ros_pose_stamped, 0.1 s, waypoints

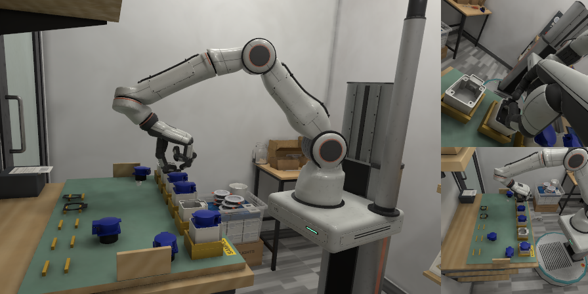R 447 -275 84, -14 1 -99, -98 15 14, 0, tips 25 51 155, 26 81 157, 9 63 91, -15 60 81, -31 59 74. Base. Camera 829 684 380, -48 -85 -19, -87 48 5
pose: {position: {x: 0.4473, y: -0.2750, z: 0.0839}, orientation: {x: 0.650, y: -0.757, z: -0.049, w: 0.050}}
gripper: {position: 0.0000}
thumb: {thumb_x: 0.0247, thumb_y: 0.0513, thumb_z: 0.1547}
index: {index_x: 0.0260, index_y: 0.0808, index_z: 0.1569}
middle: {middle_x: 0.0095, middle_y: 0.0629, middle_z: 0.0910}
ring: {ring_x: -0.0147, ring_y: 0.0599, ring_z: 0.0812}
little: {little_x: -0.0310, little_y: 0.0589, little_z: 0.0737}
base: {forward: 0.0000, left: 0.0000, turn_left: 0.000}

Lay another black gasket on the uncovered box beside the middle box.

pose: {position: {x: 0.4485, y: -0.2758, z: 0.0833}, orientation: {x: 0.650, y: -0.757, z: -0.049, w: 0.050}}
thumb: {thumb_x: 0.0253, thumb_y: 0.0547, thumb_z: 0.1535}
index: {index_x: 0.0258, index_y: 0.0771, index_z: 0.1553}
middle: {middle_x: 0.0095, middle_y: 0.0626, middle_z: 0.0917}
ring: {ring_x: -0.0149, ring_y: 0.0603, ring_z: 0.0810}
little: {little_x: -0.0304, little_y: 0.0589, little_z: 0.0736}
base: {forward: -0.0001, left: 0.0002, turn_left: 0.000}
